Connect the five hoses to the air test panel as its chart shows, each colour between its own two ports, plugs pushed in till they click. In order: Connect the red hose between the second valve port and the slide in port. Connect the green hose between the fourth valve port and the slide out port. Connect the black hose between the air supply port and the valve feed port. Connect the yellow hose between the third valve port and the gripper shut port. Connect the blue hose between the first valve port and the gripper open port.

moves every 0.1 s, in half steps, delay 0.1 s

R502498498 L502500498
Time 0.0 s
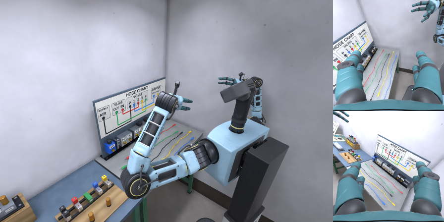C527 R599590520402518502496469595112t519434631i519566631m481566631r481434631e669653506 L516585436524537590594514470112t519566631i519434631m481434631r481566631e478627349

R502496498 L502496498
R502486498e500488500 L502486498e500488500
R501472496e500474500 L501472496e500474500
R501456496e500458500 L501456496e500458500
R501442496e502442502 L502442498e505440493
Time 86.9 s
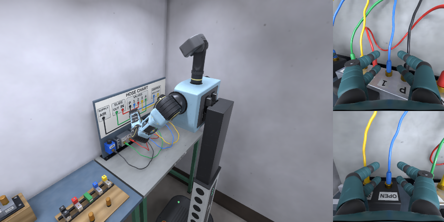C527 R496698581506600496447500415036t518474631i519526631m481526631r481474631e565643556 L460698528526593525447535423035t519526631i519474631m481474631r481529631e469641441

R550434448517530521500e590520470 L532424401495470526500r500496500
R561432433521540530500e611522453 L529426381497460533500
R564430427522544536500e616518442 L521432371498456537500
R558432428518544535500 L511440371499458535500
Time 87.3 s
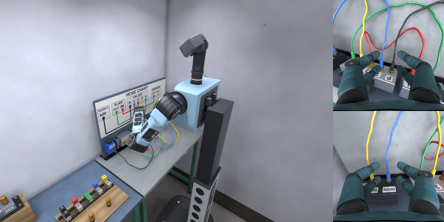C527 R503688573494600506434500425035t518474631i519526631m481526631r481474631e578646553 L464686513508596526456527414035t519526631i519475631m481474631r481526631e468645426

R551438436515538532500 L503446381501462531500
R541448446511530524500 L499456400501472522500
R534458458508520519500 L497466421501480516500
R521472473505512511500 L497478447
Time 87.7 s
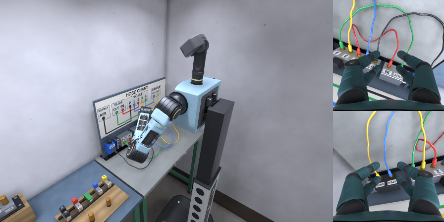C527 R511679564479596517421493439035t518474631i519526631m481526631r481474631e594647544 L464678495487595527470522407035t519526631i519475631m481474631r481526631e469645408

hold
hold
L501498496498498500500
hold
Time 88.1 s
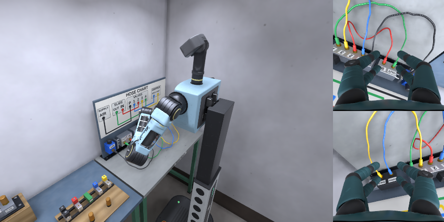C527 R513676561476595519419491441035t518474631i519526631m481526631r481474631e598646541 L463676490484595527472521406035t519526631i519475631m481474631r481526631e470644402

R503498497
R503498497
hold
hold
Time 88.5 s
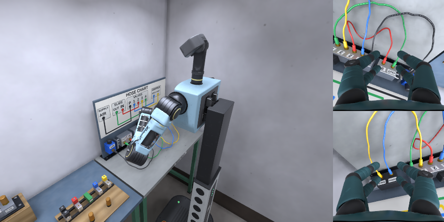C527 R513676561476595519419491441035t518474631i519526631m481526631r481474631e598646541 L463676490483595526473521406035t519526631i519475631m481474631r481526631e470644402

hold
hold
hold
hold
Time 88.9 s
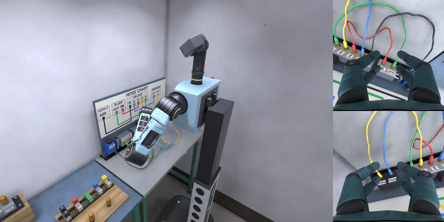C527 R513676561476595519419491441035t518474631i519526631m481526631r481474631e598646541 L463676490483595526473521406035t519526631i519475631m481474631r481526631e470644402

hold
hold
hold
